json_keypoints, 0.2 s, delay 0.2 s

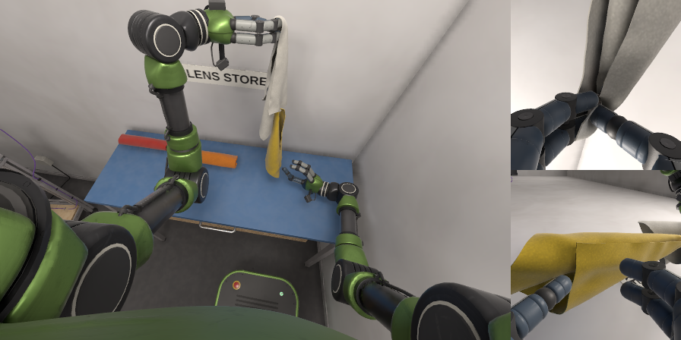R 550 -48 1003, 23 86 46, -11 -44 89, 43, tips 0 -30 146, 12 29 147, -12 29 147. L 590 53 1475, 25 -96 -7, 95 26 -17, 0, tips 0 3 142, 12 -7 146, -12 -7 146. Base. Camera 102 11 1710, 51 9 -86, 17 -99 0
{"right": {"points": [522.2, -151.1, 948.3, 553.5, -34.1, 975.0, 546.3, -61.7, 1030.8], "thumb": [0.0, -30.5, 145.6], "index": [11.5, 29.3, 147.0], "middle": [-11.5, 29.3, 146.8]}, "left": {"points": [559.4, 168.9, 1483.2, 599.3, 55.8, 1473.2, 580.3, 50.5, 1476.7], "thumb": [0.0, 2.7, 141.9], "index": [11.5, -6.6, 145.8], "middle": [-11.5, -6.8, 145.8]}, "base": [0.0, 0.0, 0.000]}

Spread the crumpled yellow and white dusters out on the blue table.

{"right": {"points": [549.5, -131.4, 947.7, 579.9, -14.1, 974.1, 572.9, -41.8, 1030.2], "index": [11.5, 29.5, 147.0], "middle": [-11.5, 29.1, 146.8]}, "left": {"points": [559.0, 169.1, 1483.3, 598.9, 55.9, 1473.4, 579.9, 50.7, 1476.9], "thumb": [0.0, -7.2, 136.7], "index": [11.5, 4.6, 140.1], "middle": [-11.5, 4.9, 140.4]}, "base": [0.0, 0.1, 0.000]}
